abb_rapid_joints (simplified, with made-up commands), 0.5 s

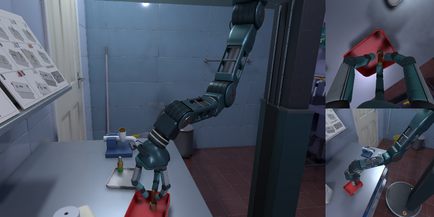R joints -49 28 64 -24 -59 -140, 447 359 61, 0 0 -100, -96 -26 0, 26, tips 0 -21 152, 19 11 152, -19 11 153. Torso joints 769. Base. Camera 438 945 458, -3 -97 -24, -100 2 1
MoveAbsJ [-48.7,27.6,64.4,-24.5,-59.3,-140.1], v10, fine, tool0;
g_MoveTo 26.4;
Set_thumb [0.0,-20.9,152.5];
Set_index [18.7,10.8,152.2];
Set_middle [-19.0,11.0,152.7];
Set_torso [769.2];
Set_base [0.0,0.0,0.0];

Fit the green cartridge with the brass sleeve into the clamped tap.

MoveAbsJ [-47.6,27.4,77.9,-21.4,-71.0,-147.0], v150, fine, tool0;
g_MoveTo 33.4;
Set_thumb [0.0,-24.4,152.5];
Set_index [21.7,12.8,152.2];
Set_middle [-20.9,12.3,152.7];
